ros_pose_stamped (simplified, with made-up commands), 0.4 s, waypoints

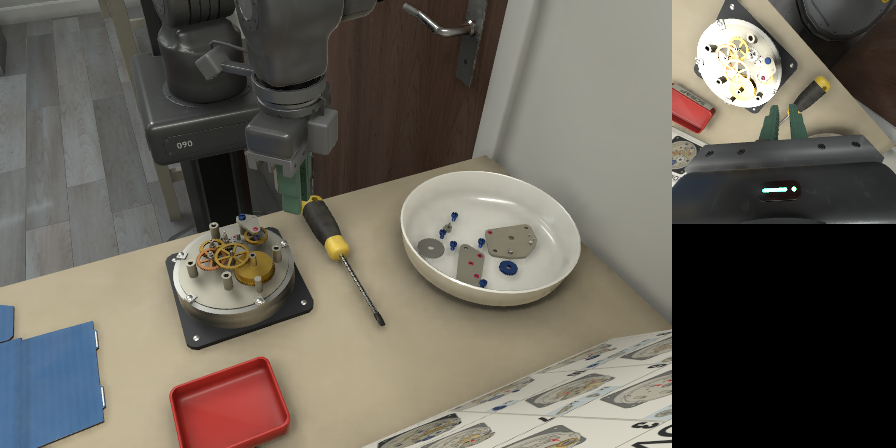R 538 23 99, 0 0 -100, -75 66 0, 14. Camera 975 -101 485, -68 27 -69, 36 93 1
pose: {position: {x: 0.5376, y: 0.0231, z: 0.0988}, orientation: {x: -0.413, y: 0.911, z: 0.001, w: 0.003}}
gripper: {position: 0.0142}

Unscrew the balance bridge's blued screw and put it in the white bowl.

pose: {position: {x: 0.5086, y: -0.0338, z: 0.0884}, orientation: {x: -0.138, y: 0.990, z: -0.001, w: -0.001}}
